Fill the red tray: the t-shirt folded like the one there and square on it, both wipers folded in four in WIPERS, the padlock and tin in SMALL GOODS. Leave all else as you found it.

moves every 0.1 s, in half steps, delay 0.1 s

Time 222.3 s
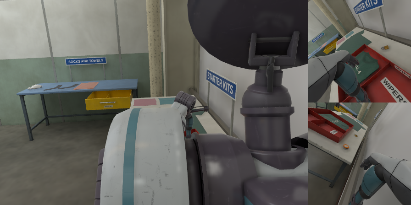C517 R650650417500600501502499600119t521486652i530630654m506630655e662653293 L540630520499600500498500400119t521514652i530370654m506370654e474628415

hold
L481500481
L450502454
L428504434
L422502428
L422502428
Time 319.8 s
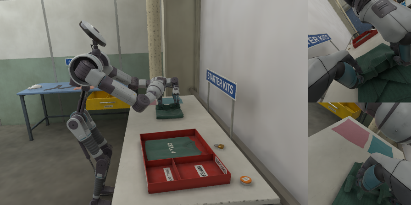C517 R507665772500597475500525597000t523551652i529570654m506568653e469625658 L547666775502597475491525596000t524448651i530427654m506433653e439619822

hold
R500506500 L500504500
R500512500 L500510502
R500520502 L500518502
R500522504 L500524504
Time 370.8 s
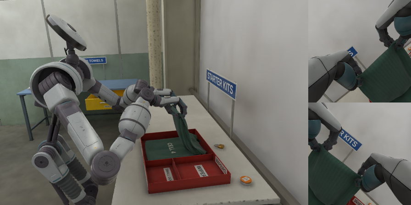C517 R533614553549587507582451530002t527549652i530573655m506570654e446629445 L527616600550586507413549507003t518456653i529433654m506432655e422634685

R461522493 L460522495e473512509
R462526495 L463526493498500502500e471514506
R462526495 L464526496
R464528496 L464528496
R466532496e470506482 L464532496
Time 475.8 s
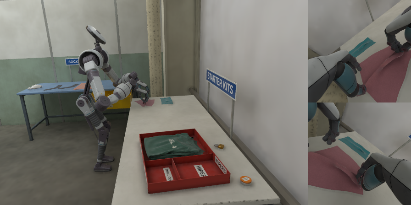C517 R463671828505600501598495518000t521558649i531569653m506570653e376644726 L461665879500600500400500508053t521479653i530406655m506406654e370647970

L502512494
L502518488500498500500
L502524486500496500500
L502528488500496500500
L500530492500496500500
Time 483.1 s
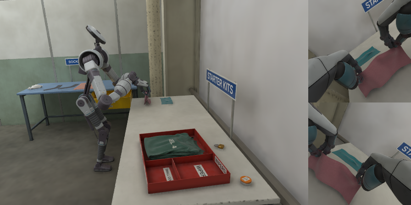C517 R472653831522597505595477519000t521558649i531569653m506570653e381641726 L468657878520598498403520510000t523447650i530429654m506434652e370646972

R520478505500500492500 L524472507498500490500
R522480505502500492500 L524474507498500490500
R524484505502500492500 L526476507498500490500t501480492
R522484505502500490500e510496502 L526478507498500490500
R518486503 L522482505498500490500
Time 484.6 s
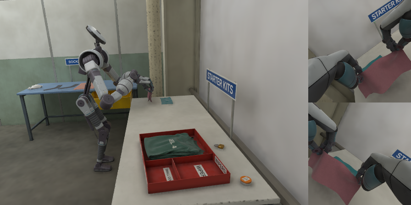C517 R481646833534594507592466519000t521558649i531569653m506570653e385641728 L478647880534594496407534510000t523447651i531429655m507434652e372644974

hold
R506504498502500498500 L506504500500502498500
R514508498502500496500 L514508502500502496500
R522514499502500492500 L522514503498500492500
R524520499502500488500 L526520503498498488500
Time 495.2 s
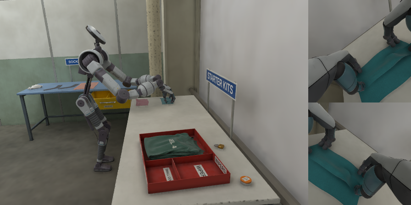C517 R534678838500600500599500515040t521529653i530589654m505588654e417638763 L531679888499600500400499507033t521468653i530415654m506415655e407640947

R494508498m500506501 L494506502t501507500i500498500m500496500
R494508498t500489501i499506501m501508501 L494506500t500511500i500495500m499492500
R494508498t500491501i500503501m501505501 L494504500t500508501i500497501
R494508498t500488500i500506500m501508501 L494504502t500510501i500494501m500491501
R494508498t500492500i500504500m500506501 L494504502t500502500i500495500m500493501
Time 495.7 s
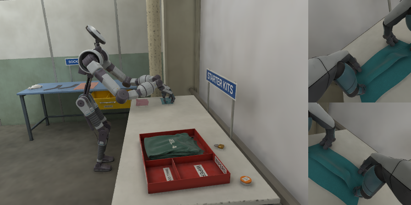C517 R532678837501600500599499515050t522523654i529593655m506594654e416639762 L529679888500600500400500507049t522478653i530409655m505408654e406640948

R494508498t500488500i500508500m500509501 L494506502t500502500i500492500m500491501
R494508498t500490500i500505500m500507501 L494506502500500500500t500498500i500494500m500495501
R494508498500500500500t500486500i501509500m500510501 L494504502t500502500i500492500m500492500
R494508500t500488500i501503500m499508501 L496504502m500495500
R492508500t500485500i500505500m499511501 L496506502t500505500i500493499m500492500
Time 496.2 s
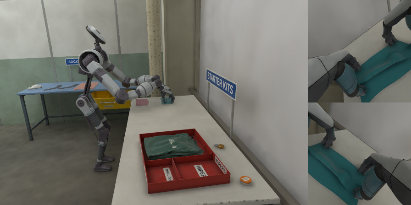C517 R531678837502600501599498515063t521518653i530602655m506599654e415640761 L527680888501600500400501507061t522481653i530400655m505399654e404641949

R492508498t500488499i500501500 L494504502t500503500i500496499m500496500
R494508498t500485499i500505500m500510500 L494504502500498500500t500508500i500493499m501493500
R494508498i500502500 L494506502i500499500m500496500
R494508498t500484499i500505500m500512500 L494506502t499511500i500499501m500493501
R494506498t500489499i500504500m500505500 L494506502i500503501m500496501
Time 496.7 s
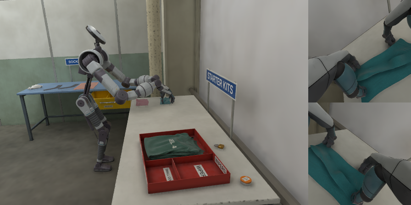C517 R529678837501600500599499515083t522505653i530606655m506610654e414640761 L526680888501600500400501506070t522484653i530393654m506394654e403642950

R494506498t499491499i500505500m500504500 L494506502t500513500i500499501m500492501
R494506498t498493499i500505500m500503500 L494506502i499500500m500495500
R494506498t498496500 L494506502t500512499i500496500m499491500
R494506500t498500500 L494506502500500500500t500515499i500493500m499487500
R496506500500500500500t498503501m500499501 Lt501515498m499487500
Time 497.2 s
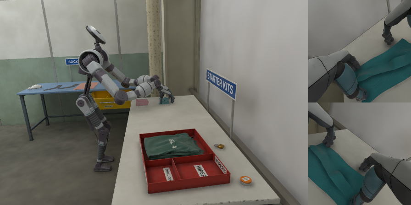C517 R528679837501600500599499515102t522493652i530613655m506618654e413641760 L524680888501600500400501506082t521494653i530392655m506390654e402642950

Rt498504501m500497501 Lt501512499m499490500
Rt499505501m500496501 Lm500501500
Rt499506500m500495500 Lt500501500m500506501
Rt499507500m500495500 Lt499497500m500508501
Rt500507500 Lt499495500m500507500
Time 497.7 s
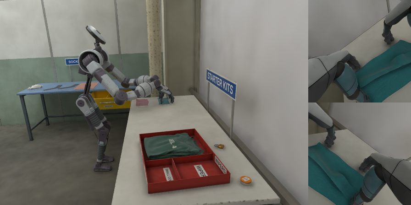C517 R527678837501600500599499515096t521498653i530613655m506615655e413641760 L524680889501600500400501506102t522507652i530387655m506382654e401642951

Rt500506501m500497500 Lt499494501m500506500
Rt500505501m500497500 Lt499494501
Lt499494501
Lt499494501
R502506498 L502502500t500494500m501500500
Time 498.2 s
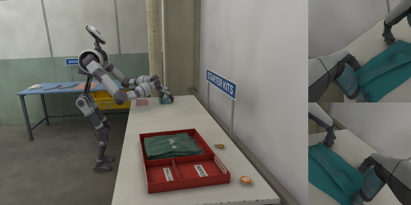C517 R527678837501600500599499515090t521503653i530613655m506612655e413641760 L524680889501600500400501506092t521501653i530387655m506389655e401642951

R502504498t501503500 L502498500
R500500498 L502494500t500496500m500498500
R500496500m500501500 L500490500
R500492500 L500488500t500501500
R500490500t500503500i500498500m500498500 L500486500t500498500m500502500
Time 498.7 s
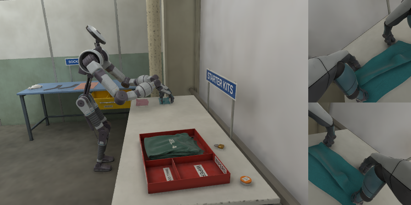C517 R527678837501600500599499515087t521505653i530613655m506612655e413641759 L524678888501600500400501506087t521495653i530387655m506388655e401642951

R500492500t500505500i500495500m500494500 L500488500t500494500i500504500m500506500
R500492500t500508500i500492500m500491500 L500490500t500491500i500507500m500509500
R500492500t500510500i500490500m500489500 L500490500500502500500t500489500i500510500m500511500
R500492500t500511500i500489500m500489500 L502490500t500489500i500510500m500511500
R500492500t500511500i500489500m500489500 L506494498500502502500t500489500i500511500m500511500
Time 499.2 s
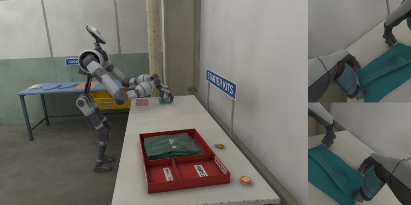C517 R527675837501600500599499515068t521514653i530603655m506602655e413640759 L524675889501600500400501507069t521486653i530395655m506398655e402641951

R500492500t500509500i500489500m500489500 L510498494500504502500t500491500i500511500m500511500
R504492500500498500500t500509500i500489500m500489500 L512500494t500492500i500511500m500511500
R506496500500496500500t500508500i500495500m500495500 L510502494t500492500i500511500m500511500
R508496502t500502500i500495500m500496500 L510500494500502500500t500491500i500511500m500505500
R508498502500498500500t500502500i500496500 L512500494t500491500i500506500m500506500
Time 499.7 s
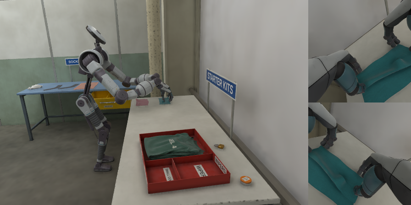C517 R528673837501600500599499517040t522528653i530589655m506587655e414639759 L527674887500600500400500509038t522472653i530412655m506415655e404640950

R508498504500498500500i500498500 L512500496t500497500i500506500
R508500502500496500500t501510498i500494499m500496499 L512500496500502500500t500497500
R508500502t500502500i500499500m500499500 L510500494t500496499i500506499m500502499
R508500502t500505499i500496499m500498499 L510500494t499500500i500501500m500501500
R508500502500498500500t499497501i500502500m500502500 L510502494t500499500
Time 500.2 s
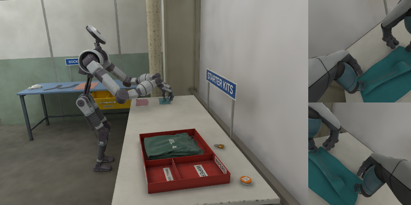C517 R530673837501600500598499519031t522533653i530584654m506584654e416638760 L530674886500600500401500510024t522464653i530421655m506419654e407639948

R510500502 L512500496500502500500i500498500
R508500502 L508500496m500499500
R504500504 L506500496
R502500502
L502500500
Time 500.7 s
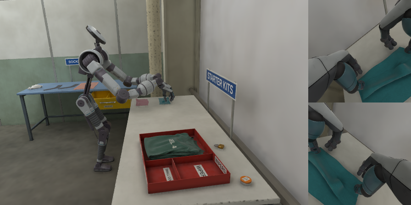C517 R532673838501600500598499520034t521531653i530585654m506586654e417638761 L532674885500600500401500511025t521465653i530419655m506419655e409638947

hold
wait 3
R500508500 L500508500
R500516500 L500516500
R500522500 L500522500
R500520500 L500520500
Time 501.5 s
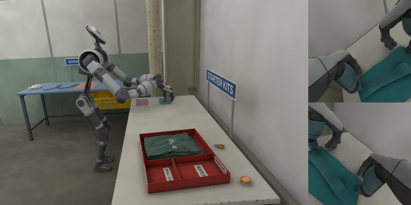C517 R532674838501600500598499520034t521531653i530585654m506586654e417638761 L532676885500600500401500511025t521465653i530419655m506419655e409639946

R500520500 L500518500
R498518500 L500518500
R498512500 L500512500
hold
hold
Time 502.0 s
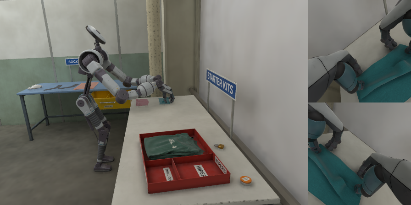C517 R532678838501600500598498520034t521532653i530585654m506586654e416639762 L532679885500600500401500511025t521465653i530419655m506419655e408640945

Lt500501500
Rt501498500
R500506498 L498508500
R498506498t501501500m500499500 L496508502t500500501i500502500m500502500e496500510
R496506498t500499500i500501500m500501500 L494508502t501499500m500501500
R494506498t501508498i500495499m500497499 L494508502t501493499i500506499m500503499
R494506498500498500500t502518495i500488497m500494498 L494508500t500500501i500502500m500503500
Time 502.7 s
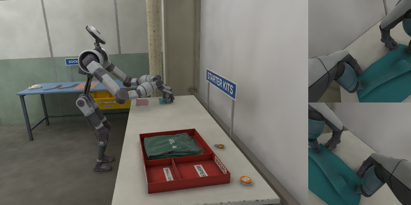C517 R531678838501600500598499519032t521534652i530585654m506586654e415639762 L531679885500600500401500511020t521461653i530421655m506420655e408639947

R494504498t503524493i499483496m500491498e498496490 L494508500t500499501i500504500m500505500
R496504500500500500500t502520494m500493498 L494508500t500499501i500503500
R496502500t501512497i500491498m500494499 L492508502t500498501i500504500m500505500
R494502500t500509498i500492498m500495499 L492508502t500498501i500504500m500505500
R494500498t500509497i500491497m500495499 L492508502t500498501i500504500m500505500
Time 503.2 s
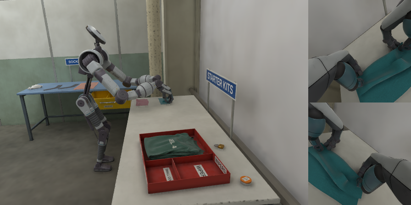C517 R530679838501600500598499520001t524553648i530573652m506576652e415639760 L530679885500600500401500511010t521456653i530426655m506425655e407640947

R496502498t500511496i500489496m500495499 Lt500496500i500505500m500506499
R496502498i500487496m500495499 Lt500495500i500506500m500507499
R496502498t500511496 Lt500494500i500506500m500502499
R496502498t500512496m500496499 Lt500493499i500507499
Rt500513495i499486495m501496499 Lt500499499i500508499
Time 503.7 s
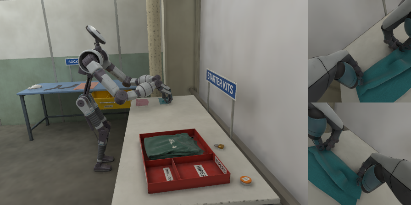C517 R528679837501600500598499520000t524554648i530573653m506572652e414640759 L529679885500600500401500511004t521454654i530431655m506429655e406640948

Rm501495499 Lt501494498i500504498m500502499
Rt500513495i499485495 Lt502484495i499510496m500505498
Lt503473491i499515493m500509497
Rt500514495i500484495 Lt504469488i499519492m501510496
Rt501515494m500495498 Lt504471488
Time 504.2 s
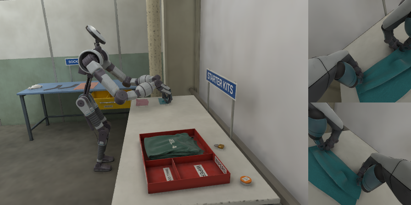C517 R528679837501600500598499520000t524554649i529573654m506571652e413640759 L529679885500600500401500511000t520446652i530436654m506433653e406640948

Ri500484494
Rt500516493i500483494m500494498 L500506500
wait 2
Rt500517493 L504506500502500514500
Rm500494498 L506506498501500524500
L506506498501500518500
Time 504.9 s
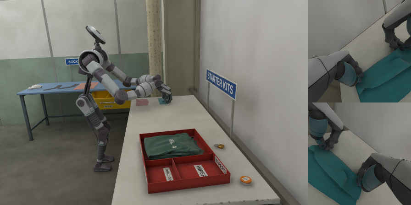C517 R528678837501600500598499520000t524554650i530572654m506569653e413640759 L529680886497600500401497511000t520444652i531435655m507436652e407639947

Ri499483494 L500506500
Rt500518493 L486506502502500498500t504486494i498511495m500501499
Ri499482493 L478506503500500492500t502497499i498505498m499500501
Rm501494498 L480506503500500492500t502510501i499494500m499494502
Rt500519492i499481493 L488506504500500496500t502508502i499498500m500497502
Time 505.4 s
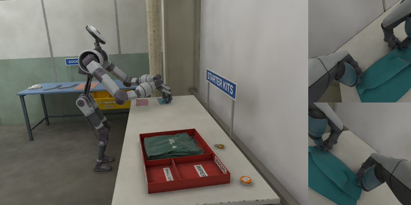C517 R528678837501600500598499520000t525554650i530572655m506569653e413640759 L527680885493600501401493511000t520445652i530435655m506435653e408639947

L492504500500500498500t502511502i499494500m500494502
Rm500493497 L494504500500500498500t502509502i499496500m500496501
L494506500t501512501i500492500m500492501
L494506502t501508501i500498500m500495501
L492506502500500498500t500511501i500495500m500492501
